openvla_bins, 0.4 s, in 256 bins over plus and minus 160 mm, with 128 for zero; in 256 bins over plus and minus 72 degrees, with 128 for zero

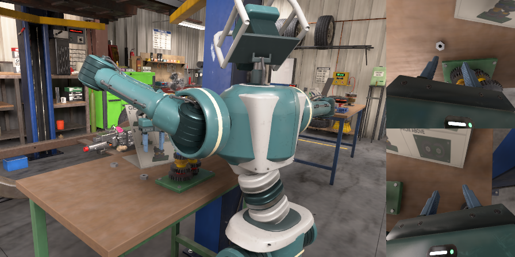R 163 61 1331, -56 71 42, 41 -20 89, 56. L -159 77 1073, -4 97 22, 83 -9 56, 57. Base. Camera 1305, 4 -97 -22

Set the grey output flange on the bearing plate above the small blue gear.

128 128 128 128 128 128 129 101 177 127 130 88 119 132 128 128 128
